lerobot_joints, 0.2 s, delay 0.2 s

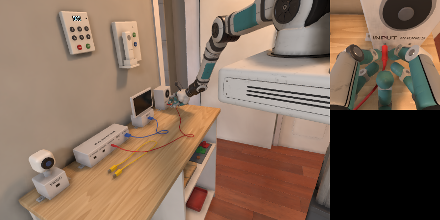R joints 33 90 53 98 37 10, 784 -284 42, 78 21 -59, -30 -70 -65, 25, tips 0 -23 147, 22 -7 146, 11 15 147, 13 -17 94, -18 -6 146. Torso joints 868. Base. Camera -38 570 512, 67 -63 -39, -71 -70 -9
{"j1.pos": 32.6, "j2.pos": 90.5, "j3.pos": 52.9, "j4.pos": 98.3, "j5.pos": 37.2, "j6.pos": 10.4, "grip.pos": 16, "thumb_x.pos": 0.0, "thumb_y.pos": -22.5, "thumb_z.pos": 147.1, "index_x.pos": 21.6, "index_y.pos": -7.3, "index_z.pos": 146.4, "middle_x.pos": 10.7, "middle_y.pos": 14.7, "middle_z.pos": 146.7, "ring_x.pos": 12.5, "ring_y.pos": -17.2, "ring_z.pos": 93.5, "little_x.pos": -17.8, "little_y.pos": -5.9, "little_z.pos": 146.4, "t1.pos": 867.7, "forward.pos": 0.0, "left.pos": 0.0, "turn_left.pos": 0.0}

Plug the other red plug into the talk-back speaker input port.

{"j1.pos": 32.6, "j2.pos": 90.5, "j3.pos": 52.9, "j4.pos": 98.2, "j5.pos": 37.2, "j6.pos": 10.5, "grip.pos": 11, "thumb_x.pos": 0.0, "thumb_y.pos": -22.4, "thumb_z.pos": 147.0, "index_x.pos": 21.2, "index_y.pos": -7.3, "index_z.pos": 146.1, "middle_x.pos": 3.8, "middle_y.pos": 5.7, "middle_z.pos": 145.7, "ring_x.pos": 12.6, "ring_y.pos": -17.3, "ring_z.pos": 93.3, "little_x.pos": -5.3, "little_y.pos": -1.9, "little_z.pos": 145.3, "t1.pos": 867.7, "forward.pos": 0.0, "left.pos": 0.0, "turn_left.pos": 0.0}
